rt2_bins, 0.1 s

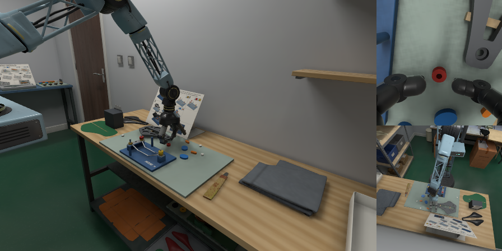R 735 -116 42, -1 1 -100, 100 7 -1, 33, tips 0 -29 158, 30 125 157, 0 27 160, -30 125 157. Base. Camera -36 -726 514, 79 50 -36, 55 -84 4

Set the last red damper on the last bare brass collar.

0 128 128 127 128 128 128 200 128 128 128 128 128 128 128 128 128 128 128 128 128 128 128
